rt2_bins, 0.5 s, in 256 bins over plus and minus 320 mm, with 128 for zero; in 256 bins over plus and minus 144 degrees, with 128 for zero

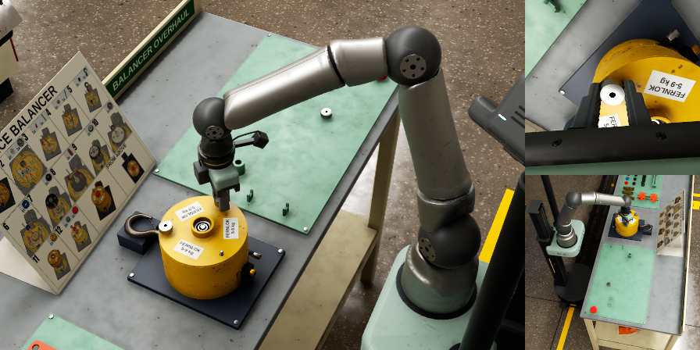R 484 91 1068, 0 0 -100, -74 67 0, 26. Camera -28 951 2236, 29 -60 -74, -91 -42 -1

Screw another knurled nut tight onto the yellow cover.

0 128 128 128 128 128 124 255
